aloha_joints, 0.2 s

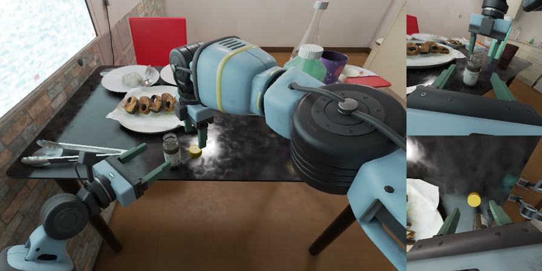R joints 127 -14 -108 28 -73 85 -81, 650 29 72, 0 -1 -100, -86 -52 0, 68. L joints 38 19 -11 117 56 -37 150, 568 128 74, 76 -64 -8, -65 -76 0, 80. Torso joints 306. Camera 228 1 462, 73 1 -68, 1 -100 0
[0.672, 0.323, -0.200, 2.047, 0.974, -0.638, 2.615, 0.73, 2.219, -0.237, -1.877, 0.494, -1.268, 1.477, -1.407, 0.62, 0.306]

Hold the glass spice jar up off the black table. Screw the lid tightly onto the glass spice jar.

[0.672, 0.325, -0.201, 2.046, 0.977, -0.639, 2.612, 0.73, 2.220, -0.238, -1.877, 0.493, -1.268, 1.477, -1.408, 0.62, 0.306]
